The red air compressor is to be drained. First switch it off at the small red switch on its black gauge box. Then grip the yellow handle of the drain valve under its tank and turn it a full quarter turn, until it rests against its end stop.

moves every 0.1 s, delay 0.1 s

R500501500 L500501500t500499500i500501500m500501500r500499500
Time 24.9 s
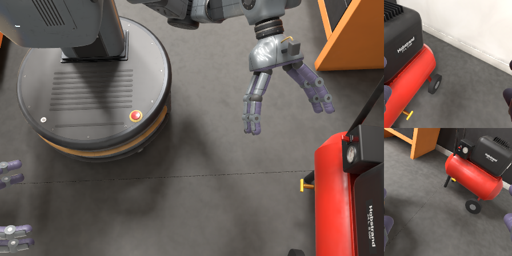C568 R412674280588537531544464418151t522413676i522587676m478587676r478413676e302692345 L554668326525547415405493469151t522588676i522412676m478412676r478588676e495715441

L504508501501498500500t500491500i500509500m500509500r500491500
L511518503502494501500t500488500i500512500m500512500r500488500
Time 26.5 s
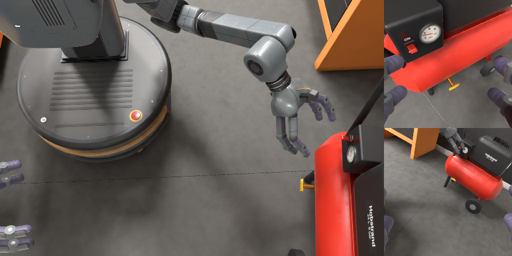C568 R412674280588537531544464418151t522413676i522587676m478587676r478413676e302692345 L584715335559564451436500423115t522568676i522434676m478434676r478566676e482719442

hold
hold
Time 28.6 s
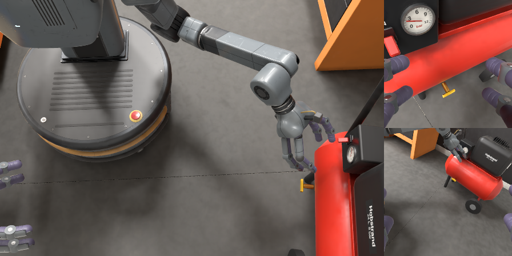C568 R412674280588537531544464418151t522413676i522587676m478587676r478413676e302692345 L589731326559563450441491419093t522556676i522443676m478444676r478556676e483721435

L484517502485490507500t500497500i500512500m500512500r500488500e461507493
L490522501485491508500t500495500i500512500m500512500r500488500e464506490
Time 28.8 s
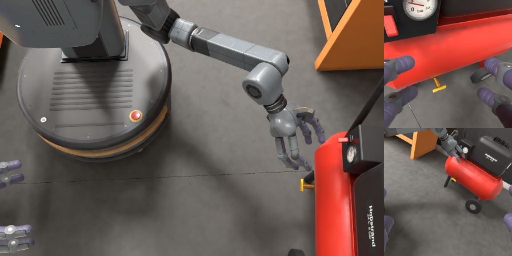C568 R412674280588537531544464418151t522413676i522587676m478587676r478413676e302692345 L585734327560561447448479417084t522554676i522450676m478451676r478549676e474723435

L495528501485491508500t500492500i500512500m500512500r500488500
L498532501485491507500t500488500i500512500m500512500r500488500
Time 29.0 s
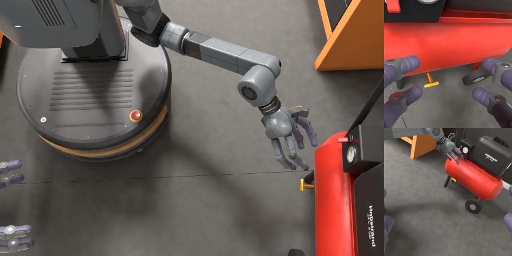C568 R412674280588537531544464418151t522413676i522587676m478587676r478413676e302692345 L583739327559558445456466417074t522551676i522457676m478458676r478542676e466724432

L499534501485490507500t500488500i500512500m500512500r500488500
L500533501486490507500t500488500i500512500m500511500r500489500
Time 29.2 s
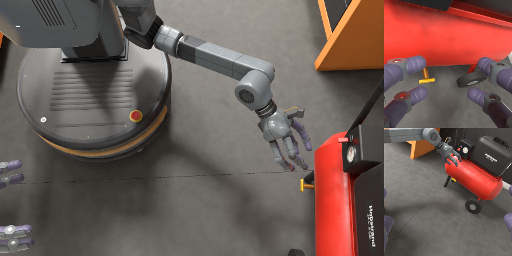C568 R412674280588537531544464418151t522413676i522587676m478587676r478413676e302692345 L583746327560555443464455418060t522543676i522464676m478465676r478535676e461724431

L500533501486491507500t500488500i500505500m500505500r500495500
L500534500485491507500t500488500i500505500m500504500r500496500
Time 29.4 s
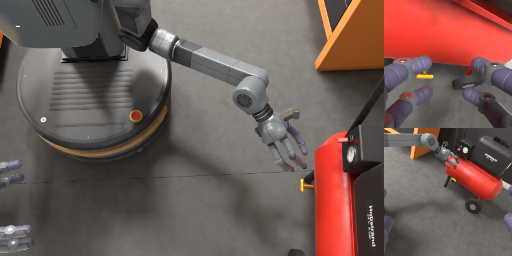C568 R412674280588537531544464418151t522413676i522587676m478587676r478413676e302692345 L583753327562552441473444422046t522536676i522471676m478472676r478528676e456725428

L499534500485490508500t500498500i500505499m500505499r500495499e495499502
L499533500485491508500t500492497i500518495m500517495r500483495e501498507
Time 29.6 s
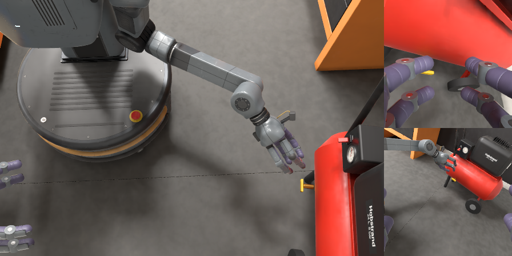C568 R412674280588537531544464418151t522413676i522587676m478587676r478413676e302692345 L583760327563549440482434427036t522529676i522473676m478473676r478527676e454725428

L499533500486491507500t500498499i500503499m500503499r500497499e503498506
L499534500486490507500t500490498i500509497m500509497r500491497e505499506
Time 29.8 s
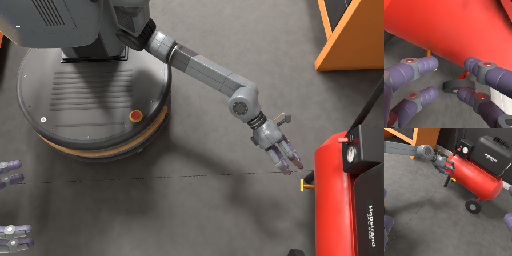C568 R412674280588537531544464418151t522413676i522587676m478587676r478413676e302692345 L583767327564546439491425434025t522526674i522482673m478482673r478518673e454724429

L499533500485491507500t500500502i500491503m500491503r500509503e511499509
L499531499485491507500e521497516
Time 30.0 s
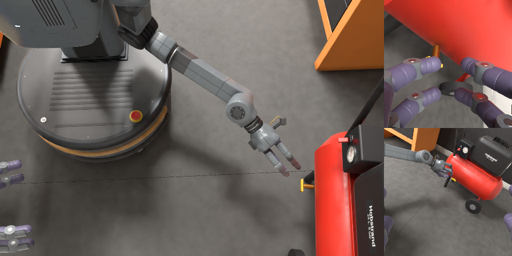C568 R412674280588537531544464418151t522413676i522587676m478587676r478413676e302692345 L582774327566543439500418442020t522522674i522483673m478483673r478517673e456724430

L499525497486489504500e527495519
L499517495487487500500m500497501r500503501e528495514
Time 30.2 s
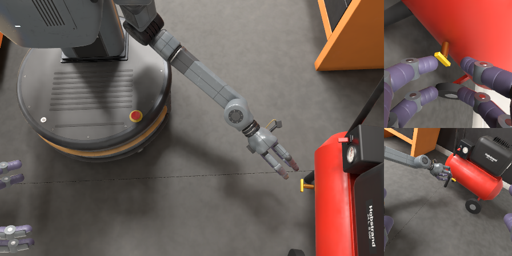C568 R412674280588537531544464418151t522413676i522587676m478587676r478413676e302692345 L582780327569540439508413452029t522525676i522476676m478476676r478524676e460723434

L498513495488486498500e519498502
L498510494488486497500
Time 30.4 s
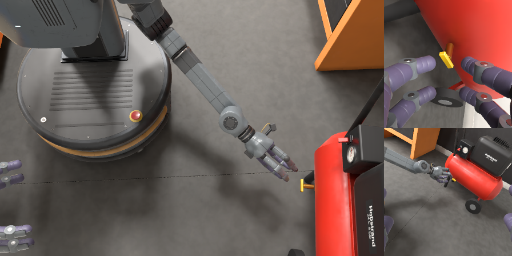C568 R412674280588537531544464418151t522413676i522587676m478587676r478413676e302692345 L582783326575533443512408462031t522525676i522475676m478475676r478525676e467722438

L498508492489486496500
L499507491489485496500
